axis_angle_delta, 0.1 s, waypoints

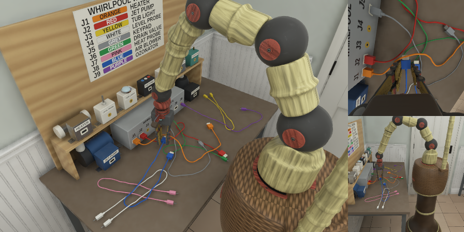R 538 -188 922, 0 0 -100, -100 -7 0, 26. Base. Camera 147 568 1777, 31 -70 -64, -92 -40 -1

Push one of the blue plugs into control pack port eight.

position: -0.5 -4.0 0.3; rotation: 0.01 0.01 1.00 10.0; gripper: 0.0
base: 0.0 0.0 0.0
